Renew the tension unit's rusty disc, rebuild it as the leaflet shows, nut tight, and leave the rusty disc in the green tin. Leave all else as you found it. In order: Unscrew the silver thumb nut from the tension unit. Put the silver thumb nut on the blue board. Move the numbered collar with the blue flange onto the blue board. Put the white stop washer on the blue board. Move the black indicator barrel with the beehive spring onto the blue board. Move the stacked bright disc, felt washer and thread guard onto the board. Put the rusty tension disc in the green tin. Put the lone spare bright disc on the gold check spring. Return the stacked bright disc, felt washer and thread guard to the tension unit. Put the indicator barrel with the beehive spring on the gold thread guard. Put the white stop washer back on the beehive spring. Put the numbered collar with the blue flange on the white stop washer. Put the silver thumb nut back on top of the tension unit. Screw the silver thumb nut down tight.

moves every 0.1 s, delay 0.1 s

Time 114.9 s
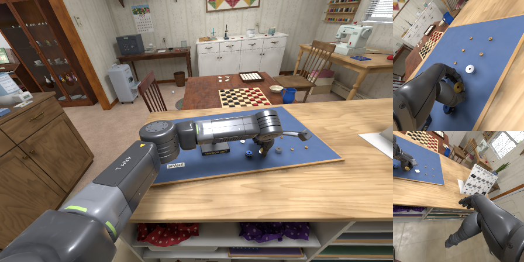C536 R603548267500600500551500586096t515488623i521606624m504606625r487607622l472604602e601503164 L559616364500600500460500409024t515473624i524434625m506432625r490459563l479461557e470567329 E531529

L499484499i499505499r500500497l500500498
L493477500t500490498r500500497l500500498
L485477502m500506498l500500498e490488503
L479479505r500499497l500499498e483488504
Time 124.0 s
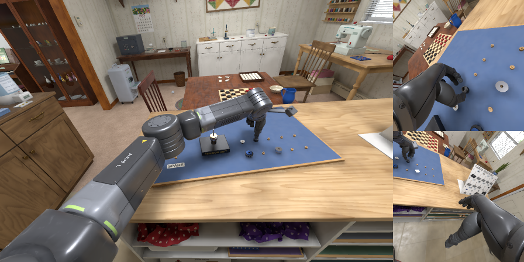C536 R603548267500600500551500586096t515488623i521606624m504606625r487607622l472604602e601503164 L557610384500600500459500409027t515474624i523432625m506432625r490460566l478461560e474563328 E531529

L500518498t500497500i500502500m500503500
L500513498t500492500i500508500m500508500
Lt500496500i500505500m500503500
L499502497t500495499m500502499r500500499l501500499
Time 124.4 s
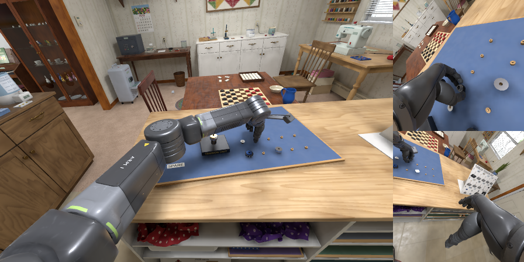C536 R603548267500600500551500586096t515488623i521606624m504606625r487607622l472604602e601503164 L558615384500600500459500409017t515469624i524437625m506437625r490460566l478461560e474566328 E531529

Lt500491498i500503499m500504498r500500497l501500497
hold
Lt500494499m500503499r500500497l501500497
Lt501494498i499504499m500504499r500500497l501500497
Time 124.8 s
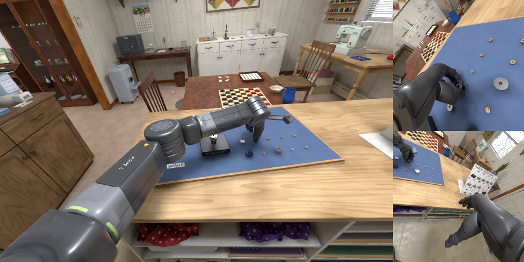C536 R603548267500600500551500586096t515488623i521606624m504606625r487607622l472604602e601503164 L557615384500600500459500409014t515467624i524437625m506438625r490460563l479461557e474566328 E531529

L499496498t501493498r500500497
L499488498i499504499r500500497l500500498
L495479497r500500497l500500498e502488500
L489475496m500504499l500500498
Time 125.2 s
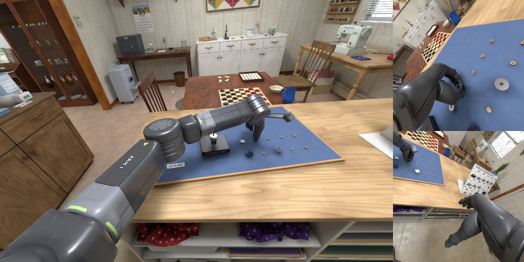C536 R603548267500600500551500586096t515488623i521606624m504606625r487607622l472604602e601503164 L557611384500600500459500409014t515467624i524438625m506438625r490460559l479461554e473564328 E531529

L480475496t501492498i499505499r500499498l500499498
L474478496
L472479496m499505498r499499499
L471479495t501491497r499499499l500499499
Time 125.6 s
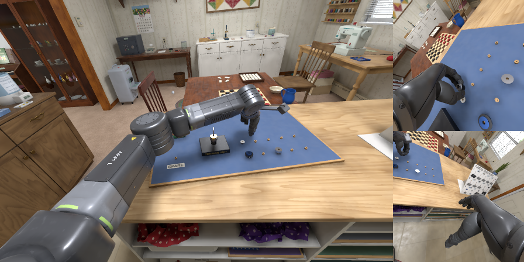C536 R603549267500600500551500586096t515488623i521606624m504606625r487607622l472604602e601503164 L548602384500600500459501409014t516467624i524438625m506438625r490459558l479460552e463560330 E531529

L471480495t501490497i499505498
L471478495t501489497i499506498m500505498r500499499l500499499
L471479495r500499499
L472479495t500490497r500498499
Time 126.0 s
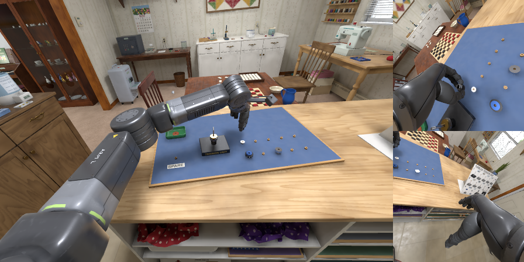C536 R603549267500600500551500586096t515488623i521606624m504606625r487607622l472604602e601503164 L537594382501600500459501409013t516467624i523438625m506439625r490458556l478458551e452557332 E531529

L471481495e479491500
L470481495
L468484495
L467487495
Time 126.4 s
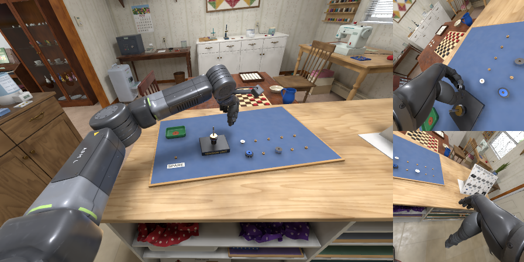C536 R603548267500600500551500586096t515488623i521606624m504606625r487607622l472604602e601503164 L525586381500600500459501409013t515467624i524438625m506439625r490457556l478458551e441554331 E531529

L466493495
L466497495
L472503496
L482510496
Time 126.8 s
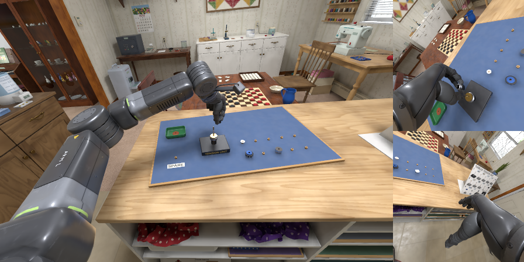C536 R603548267500600500551500586096t515488623i521606624m504606625r487607622l472604602e601503164 L512584380500600500459500409013t515467624i524438625m506439625r490457556l478458551e429554329 E531529

L493511497
L498507498
hold
hold
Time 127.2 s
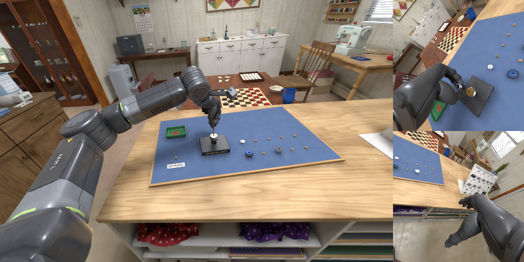C536 R603548267500600500551500586096t515488623i521606624m504606625r487607622l472604602e601503164 L510587380500600500459500409013t515467624i524438625m506439625r490457556l478458551e427556328 E531529

hold
L500502497
L500503497
L499504497
L499504498
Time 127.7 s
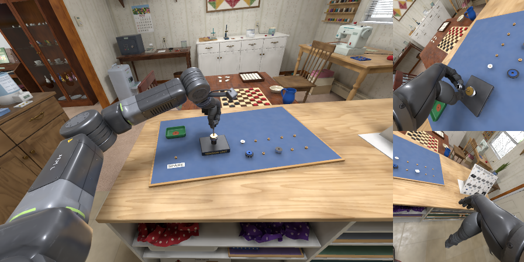C536 R603548267500600500551500586096t515488623i521606624m504606625r487607622l472604602e601503164 L510588379500600500459500409013t515467624i524438625m506439625r490457556l478458551e426556328 E531529

L500504498
L501504498
hold
hold
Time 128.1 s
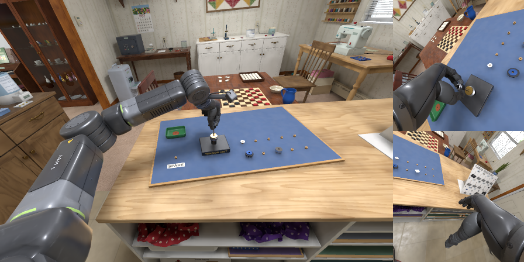C536 R603548267500600500551500586096t515488623i521606624m504606625r487607622l472604602e601503164 L510590379500600500459500409013t515467624i524438625m506439625r490457556l478458551e426557328 E531529

hold
L500503499
L500506499
L500508499
L500506498
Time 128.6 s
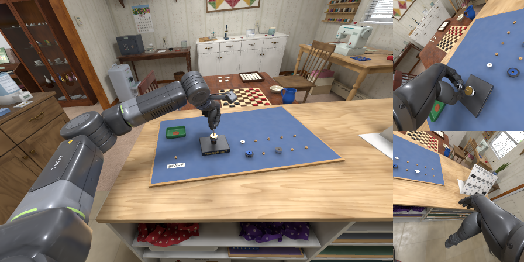C536 R603548267500600500551500586096t515488623i521606624m504606625r487607622l472604602e601503164 L510591380500600500459500409013t515467624i524438625m506439625r490457556l478458551e426557328 E531529

L500505498
L500504498
L500504498
hold
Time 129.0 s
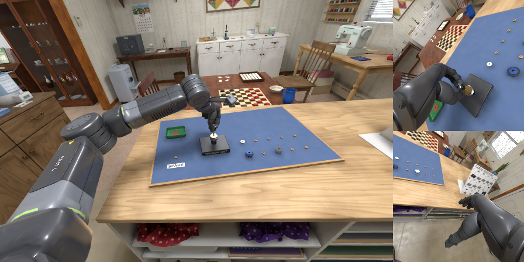C536 R603548267500600500551500586096t515488623i521606624m504606625r487607622l472604602e601503164 L510593380500600500459500409013t515467624i524438625m506439625r490457556l478458551e426558328 E531529

hold
hold
L501508498e504500501
L501515498
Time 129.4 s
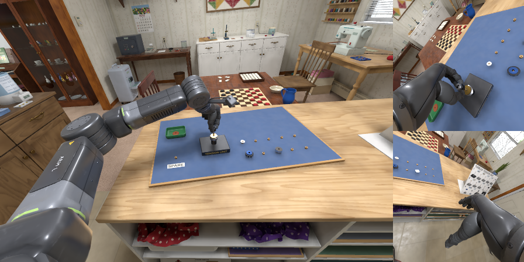C536 R603548267500600500551500586096t515488623i521606624m504606625r487607622l472604602e601503164 L510593380500600500459500409013t515467624i524438625m506439625r490457556l478458551e426558328 E531529

L500519498
L500516498
L500510498
L500504498
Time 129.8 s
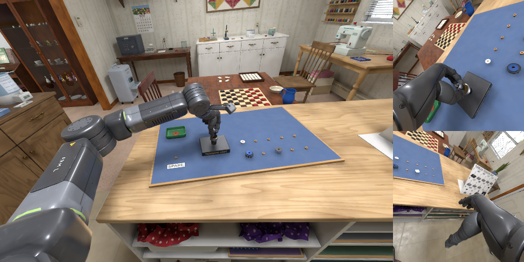C536 R603548267500600500551500586096t515488623i521606624m504606625r487607622l472604602e601503164 L510600380500600500459500409013t515467624i524438625m506439625r490457556l478458551e425560327 E531529

hold
hold
L500500498500499500500t500495499i500503499m500503499
Lt501500500i500501500m500501500
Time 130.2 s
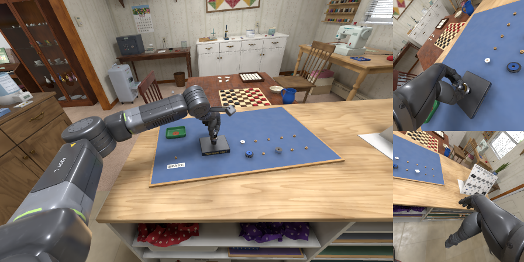C536 R603548267500600500551500586096t515488623i521606624m504606625r487607622l472604602e601503164 L510600380500600500459500409013t515467624i524438625m506439625r490457556l478458551e425560327 E531529

L501500498t500501500i500499500m500499500
Lt500501500i500498500m500498500
Lt500502500i500497500m500497500
Lt500502500i500497500m500497500
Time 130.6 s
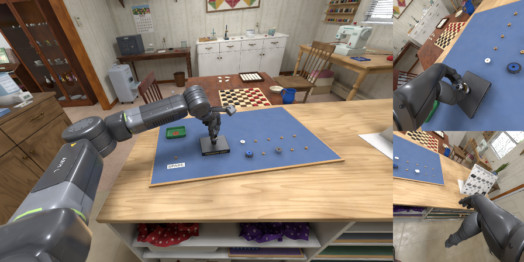C536 R603548267500600500551500586096t515488623i521606624m504606625r487607622l472604602e601503164 L510600379500600500460500408017t515469624i524436625m506437625r490457556l478458551e425560328 E531529

Lt500505500i500495500m500494500r500502504l500501503
Lt500505500i500497500r500501503
Li500498500m500497500r500502507l501502506
hold
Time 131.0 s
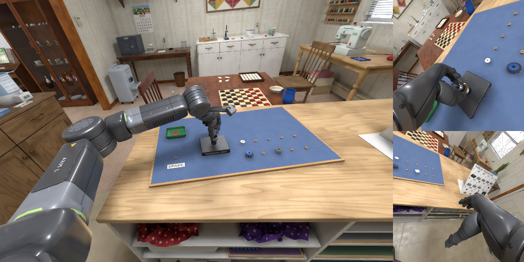C536 R603548267500600500551500586096t515488623i521606624m504606625r487607622l472604602e601503164 L510600379500600500460500408027t515474624i524432625m506431625r490458559l478459553e425560328 E531529

L500495498r500500504l500500503
L500487498r500500502l500500502
L500474499r500500502l500500502
L501463498
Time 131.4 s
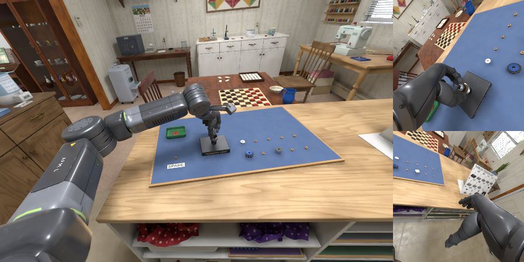C536 R603548267500600500551500586096t515488623i521606624m504606625r487607622l472604602e601503164 L510597379500600500460500408028t515475624i524432625m506431625r490459564l478461558e426559328 E531529

L511463499
L528472500
L541492502t500499500i500501500m500501500
L546511503r500501501e547500508
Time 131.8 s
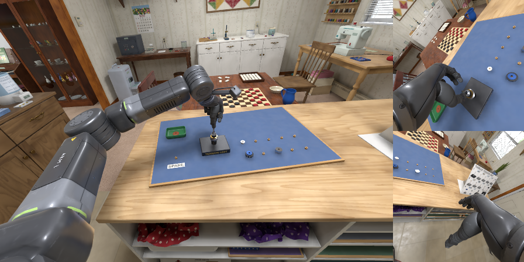C536 R603548267500600500551500586096t515488623i521606624m504606625r487607622l472604602e601503164 L517585380500600500460500408028t515475624i524432625m506431625r490459565l478461559e436555330 E531529

L542529503t500498500
L537539502t500499500
L532544501t500498500i500501500m500501500
L530545501501501500500t499500500
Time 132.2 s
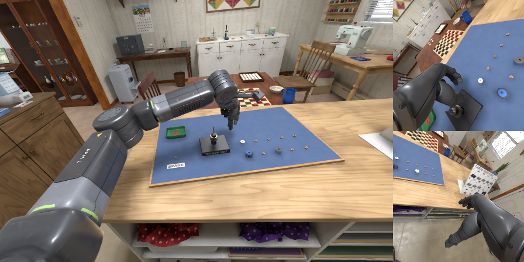C536 R603548267500600500551500586096t515488623i521606624m504606625r487607622l472604602e601503164 L532596382500600499460499408026t515473624i524432625m506432625r490460566l478461559e449559331 E531529

L526540501
L520532500t500501500
L512519499
L506509498
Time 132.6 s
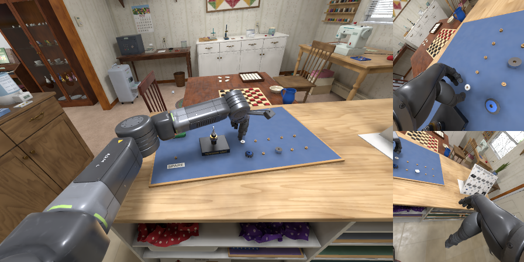C536 R603548267500600500551500586096t515488623i521606624m504606625r487607622l472604602e601503164 L542610383499600500459500409025t515473624i524433625m506433625r490460566l478461559e457565331 E531529

hold
hold
hold
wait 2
L500505498
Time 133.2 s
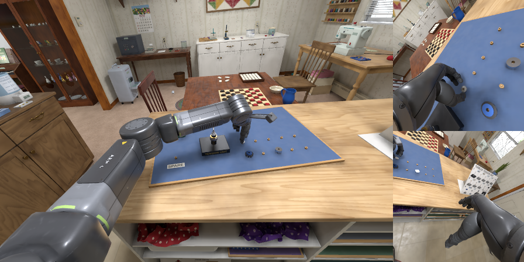C536 R603548267500600500551500586096t515488623i521606624m504606625r487607622l472604602e601503164 L543611383500600500459500409025t515474624i524433625m506433625r490460566l478461559e457565331 E531529

L500510498e505502499
L499513498
L499511498t500498500i500503500m500502500
L499508498t500492500i500508500m500508500
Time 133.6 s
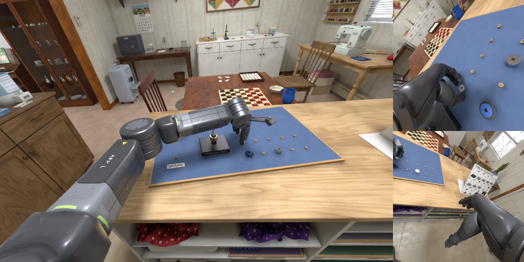C536 R603548267500600500551500586096t515488623i521606624m504606625r487607622l472604602e601503164 L542615383500600500459500409024t515473624i524434625m506433625r490460566l478461559e457566331 E531529

L500505498t500498500i500501500m501500500
Lt500494499i499502499m500502499r500499498
Lt500497500i500504500m500504500r500499500
Li500504500m500504500
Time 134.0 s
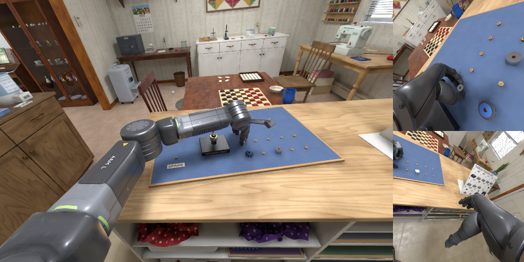C536 R603548267500600500551500586096t515488623i521606624m504606625r487607622l472604602e601503164 L542616383500600500459500409014t515467624i524439625m506438625r490459565l478461559e457567331 E531529

Lt500499500i500504500m500504500r500500501
Lt500498499i500500499m500500499
L500496498t501493498i499502499m500502499r500500498l501500499
L500487498t501489497i499504499m500504498r500500497l501500497
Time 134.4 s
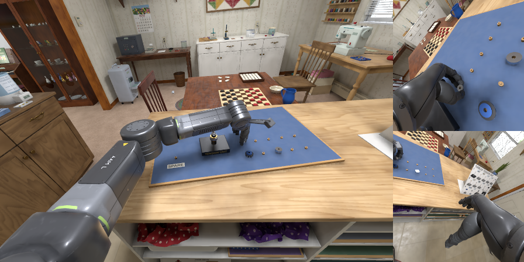C536 R603548267500600500551500586096t515488623i521606624m504606625r487607622l472604602e601503164 L542616383500600500459500409012t515467624i524440625m506439625r490459566l479461559e457567331 E531529

L498478498i499505499r500500497
L492474497i499506498m500505498r500500497l501500497
L486474496m500506498r500500497
L482473496t501491497r500500497l500500498
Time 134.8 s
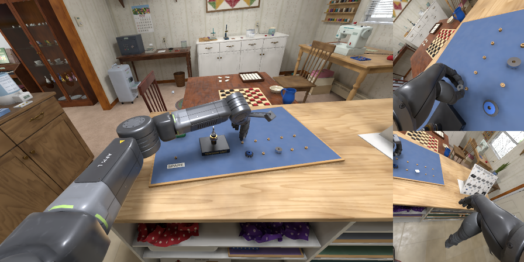C536 R603548267500600500551500586096t515488623i521606624m504606625r487607622l472604602e601503164 L540607383500600500459500409010t515465624i524441625m506439625r490460562l479460555e454563331 E531529

L481474496r500500497l500500498
L481475496
L480474496t501490497m500504498r500499497l500499498e487488500
L480474496e486487499
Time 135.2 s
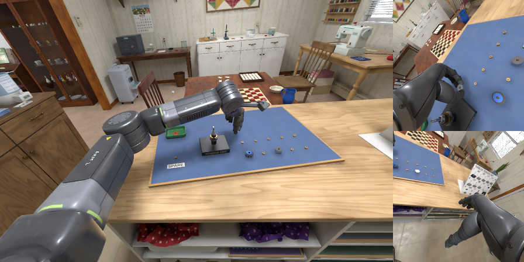C536 R603548267500600500551500586096t515488623i521606624m504606625r487607622l472604602e601503164 L532597382500600500459500409010t515466624i524441625m506440625r490460559l479460553e447559331 E531529

L478475496
L477478496r499499499l500499499
L474482496
L471487496
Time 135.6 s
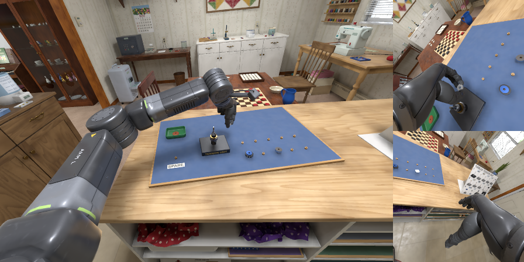C536 R603548267500600500551500586096t515488623i521606624m504606625r487607622l472604602e601503164 L523588381500600501459500409010t515466624i524441625m506440625r490458557l478459552e439555331 E531529

L470492495r500499499
L470497495
L475503496
L485510497
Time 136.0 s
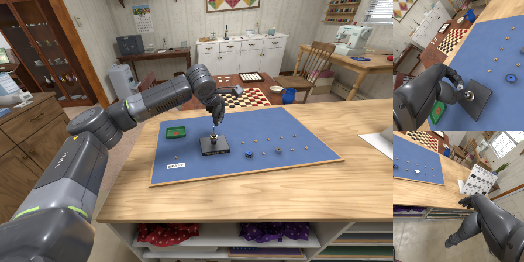C536 R603548267500600500551500586096t515488623i521606624m504606625r487607622l472604602e601503164 L512586380500600501459501409010t515466624i524441625m507440625r490458556l478459551e428555328 E531529

L494511497
hold
L500502498
hold
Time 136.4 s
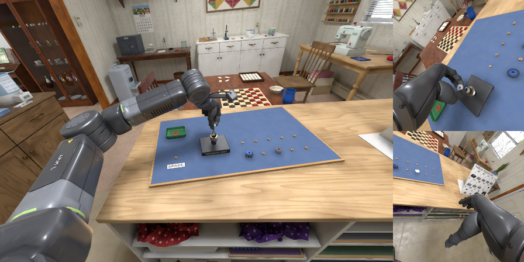C536 R603548267500600500551500586096t515488623i521606624m504606625r487607622l472604602e601504164 L510589380500600500459500409010t515466624i524441625m507440625r490458556l478459551e427556328 E531529

hold
L500501498
L500502498
L500504498
L500504498
L500504498
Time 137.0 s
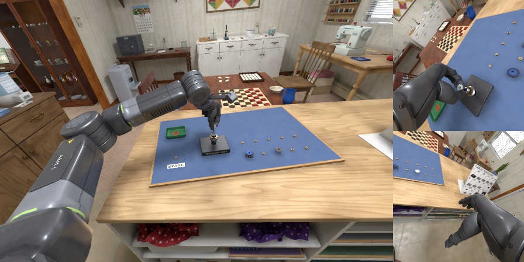C536 R603548267500600500551500586096t515488623i521606624m504606625r487607622l472604602e601503164 L510590379500600500459500409010t515466624i524441625m507440625r490458556l478459551e426557328 E531529

L501504498
hold
hold
hold
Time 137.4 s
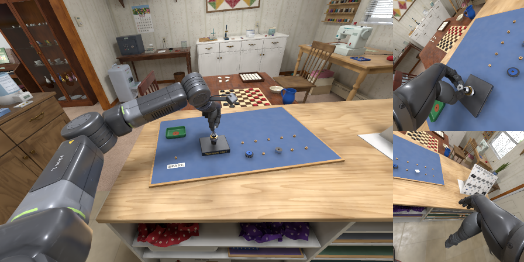C536 R603548267500600500551500586096t515488623i521606624m504606625r487607622l472604602e601503164 L510591379500600500459500409010t515466624i524441625m507440625r490458556l478459551e426557328 E531529

L500503498
L500506498
L500507498
L500506498
L500505498
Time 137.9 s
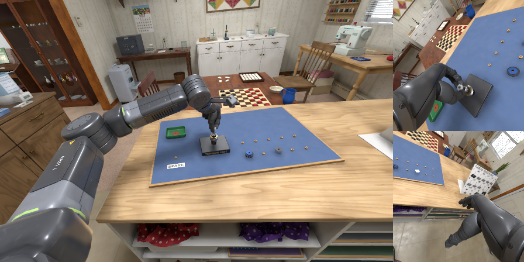C536 R603548267500600500551500586096t515488623i521606624m504606625r487607622l472604602e601503164 L510593379500600500459500409010t515466624i524441625m507440625r490458556l478459551e426558328 E531529

L500504498
L500503498
hold
hold
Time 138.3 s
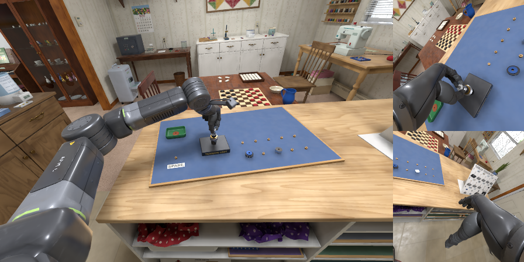C536 R603548267500600500551500586096t515488623i521606624m504606625r487607622l472604602e601503164 L510595379500600500459500409010t515466624i524441625m507440625r490458556l478459551e426559328 E531529

hold
L500505499
L500509499
L500508498
hold
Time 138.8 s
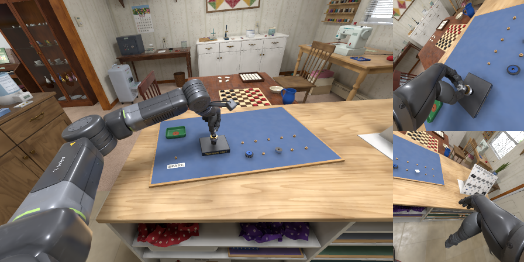C536 R603548267500600500551500586096t515488623i521606624m504606625r487607622l472604602e601503164 L510597380500600500459500409010t515466624i524441625m507440625r490458556l478459551e426560328 E531529

hold
hold
L500500499500499500500t501492498i500503499m499504499
Lt500497500i500501500m500501500
L501500498500499500500t500501500i500499500m500499500
